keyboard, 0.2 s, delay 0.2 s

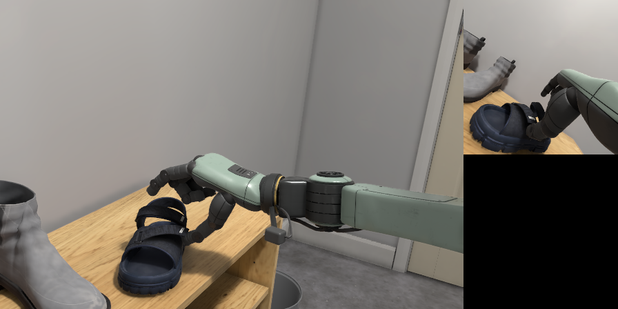R -63 360 799, -64 72 27, -66 -70 28, 53, tips 19 7 149, 19 105 150, 8 53 89, -13 48 79. Camera 460, 3 30 95, 100 -10 0

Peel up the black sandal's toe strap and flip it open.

> a2 r18 s6 i1 j3 x1
